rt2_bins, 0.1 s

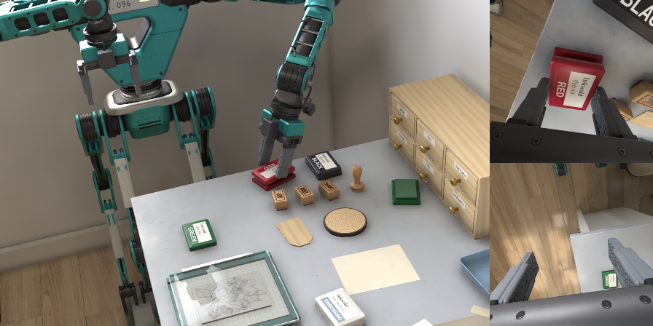R 384 -83 236, 0 0 -100, 0 100 0, 94. L 511 226 37, 11 -33 -94, 94 35 -1, 57. Camera 1862 -111 957, -82 17 -54, 26 96 -10

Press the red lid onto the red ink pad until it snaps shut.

0 128 128 128 128 128 128 0 128 128 125 128 128 128 146
